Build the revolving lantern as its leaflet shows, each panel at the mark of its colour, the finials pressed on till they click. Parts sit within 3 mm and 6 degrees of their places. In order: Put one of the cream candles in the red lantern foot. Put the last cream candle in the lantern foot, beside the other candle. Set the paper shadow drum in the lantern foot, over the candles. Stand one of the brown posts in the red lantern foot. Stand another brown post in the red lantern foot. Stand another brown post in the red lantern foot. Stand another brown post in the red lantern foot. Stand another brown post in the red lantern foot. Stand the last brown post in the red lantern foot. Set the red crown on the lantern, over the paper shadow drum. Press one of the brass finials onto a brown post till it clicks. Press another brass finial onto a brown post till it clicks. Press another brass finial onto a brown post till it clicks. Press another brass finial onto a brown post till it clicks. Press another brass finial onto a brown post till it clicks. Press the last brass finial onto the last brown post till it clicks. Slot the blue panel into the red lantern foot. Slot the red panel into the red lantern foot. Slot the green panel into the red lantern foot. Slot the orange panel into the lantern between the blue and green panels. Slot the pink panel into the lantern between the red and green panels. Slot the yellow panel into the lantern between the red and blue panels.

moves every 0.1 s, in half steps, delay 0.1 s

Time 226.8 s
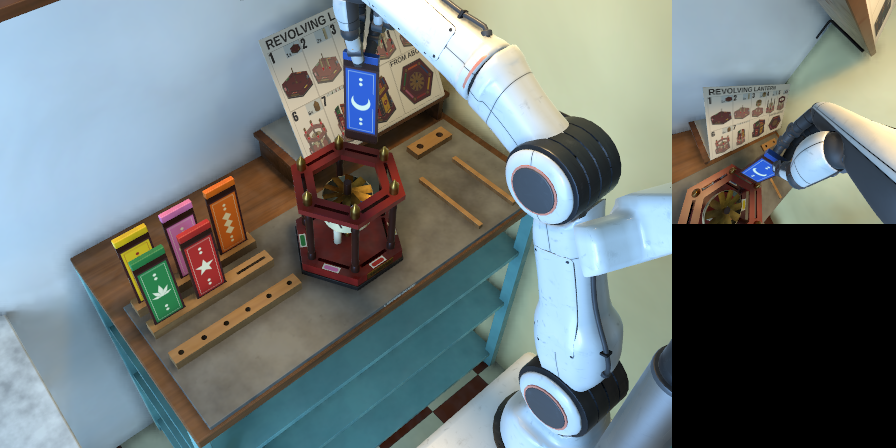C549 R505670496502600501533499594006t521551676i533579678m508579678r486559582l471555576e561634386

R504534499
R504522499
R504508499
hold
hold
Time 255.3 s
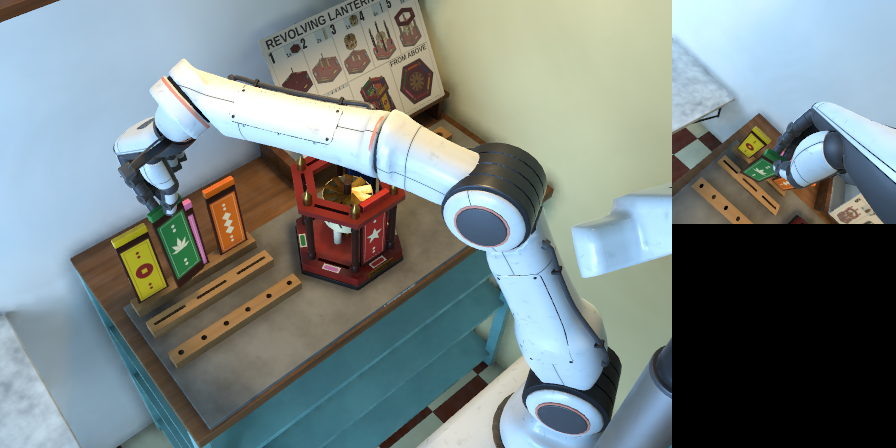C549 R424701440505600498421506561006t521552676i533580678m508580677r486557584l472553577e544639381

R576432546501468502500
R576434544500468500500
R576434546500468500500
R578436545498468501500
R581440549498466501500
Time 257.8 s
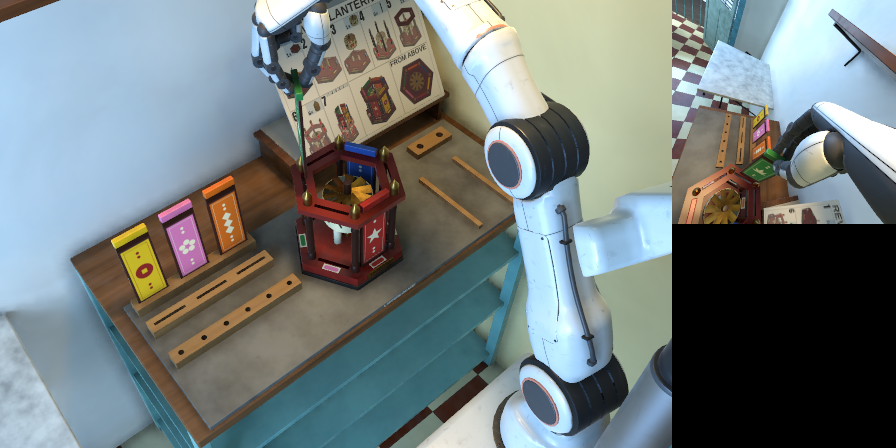C549 R478667473500600501402501482006t521552676i533580678m508580677r486557584l472553577e558641402

R501544496
R503542497
R503532497
R502520499
R502508499
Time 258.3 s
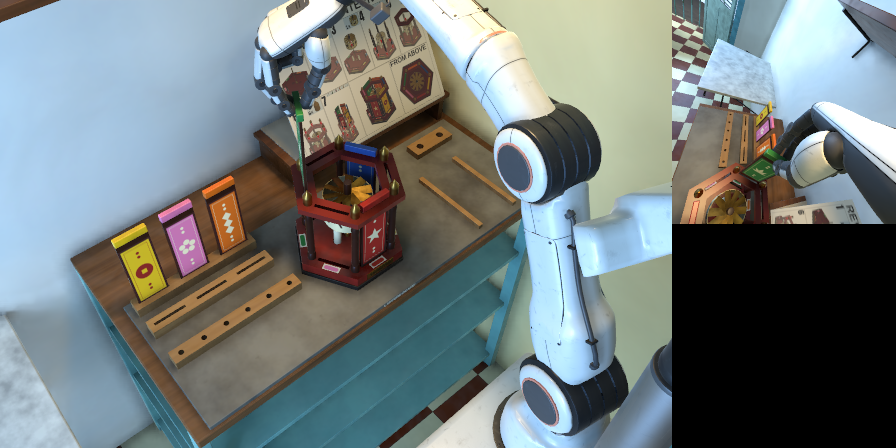C549 R478678473500600499402500482006t521552676i533580678m508580677r486557584l472553577e560638398

hold
hold
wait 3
R503496497
hold
hold
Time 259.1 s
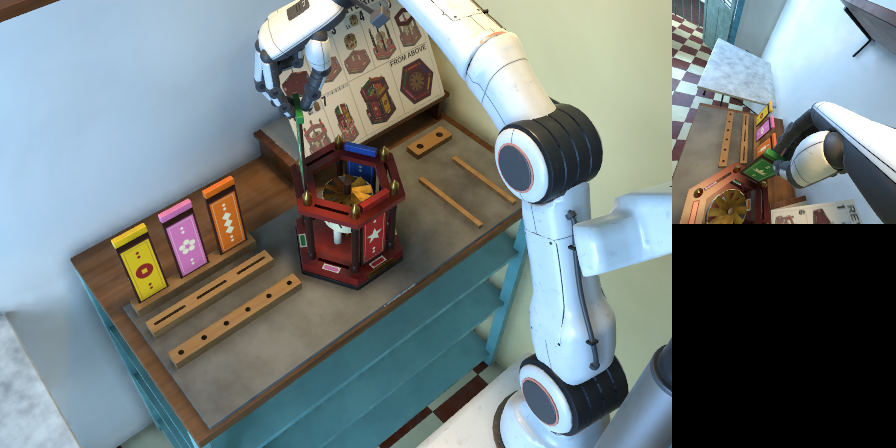C549 R478678473500600499402500482006t521552676i533580678m508580677r486557584l472553577e560638398

R502498499
hold
R502510499
R502530499
R502552499
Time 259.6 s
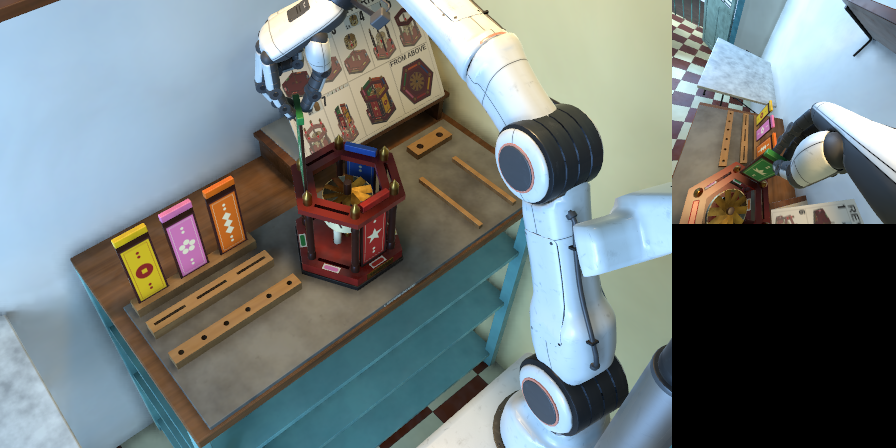C549 R478680473500600499402500482006t521552676i533580678m508580677r486557584l472553577e560638398

R502570499
R504578499
R504578499
R502576499
R502576499
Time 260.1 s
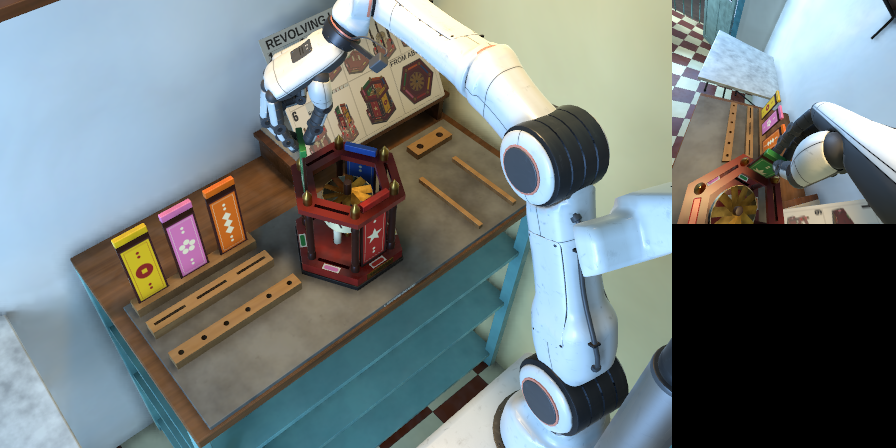C549 R478700473500600498402500482006t521552676i533580678m508580677r486557584l472553577e561637396

R502568499
R504552499
R503536497
R501524498
R502518499
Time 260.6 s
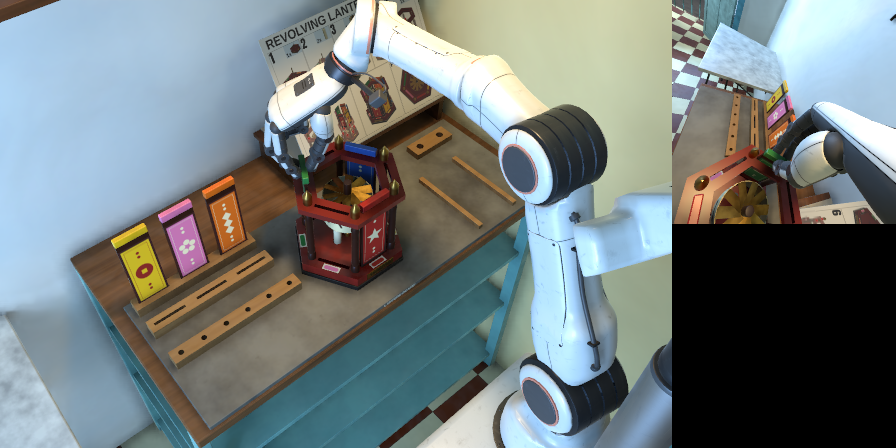C549 R478716473500600499402500482006t521552676i533580678m508580677r486557584l472553577e561637396

R502518499
R502514499
hold
hold
hold
hold
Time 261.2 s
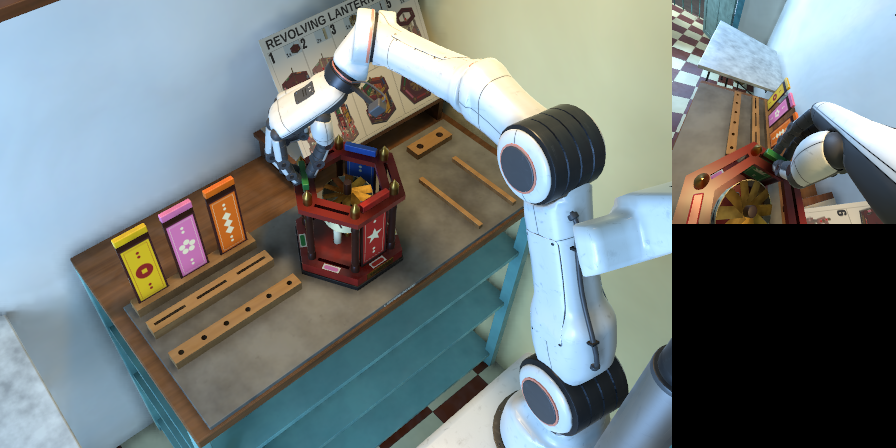C549 R478719473500600499402500482006t521552676i533580678m508580677r486557584l472553577e561638397

R501506498
R501516498
R502520499
R504516499
hold
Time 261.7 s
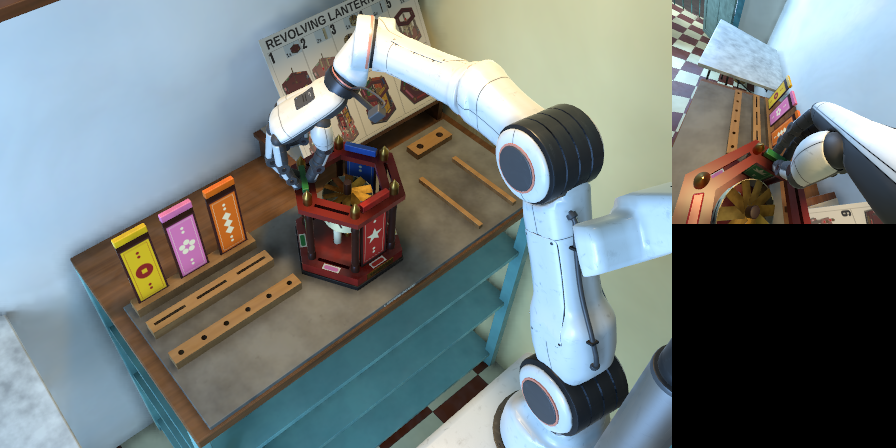C549 R478723473500600499402500482006t521552676i533580678m508580677r486557584l472553577e561638397

R501500498
hold
hold
R502496499t502516495i498492497m500493497l500499501
Rt501506498i499497499m500498499
Rt500499500i500501500m500501500l500501500
